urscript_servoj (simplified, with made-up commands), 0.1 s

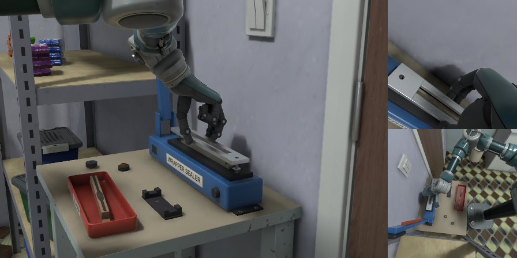R joints 95 29 -109 94 -125 68 -99, 625 -62 93, -3 -7 -100, 99 -11 -2, 33, tips 15 23 124, 23 70 125, 6 71 125, -10 42 56, -22 42 51. Torso joints 713. Base. Camera 117 -815 350, 53 81 -26, 84 -55 -1
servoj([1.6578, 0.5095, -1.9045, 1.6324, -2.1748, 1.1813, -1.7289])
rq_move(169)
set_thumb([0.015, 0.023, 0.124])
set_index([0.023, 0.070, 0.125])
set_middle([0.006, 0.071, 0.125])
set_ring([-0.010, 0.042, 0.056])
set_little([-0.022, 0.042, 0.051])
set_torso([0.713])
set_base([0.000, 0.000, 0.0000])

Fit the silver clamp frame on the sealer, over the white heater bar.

servoj([1.6486, 0.5073, -1.9084, 1.6284, -2.1851, 1.1753, -1.7236])
rq_move(208)
set_thumb([0.017, 0.044, 0.119])
set_index([0.022, 0.060, 0.123])
set_middle([0.006, 0.059, 0.122])
set_little([-0.021, 0.042, 0.051])
set_base([0.000, 0.000, -0.0003])
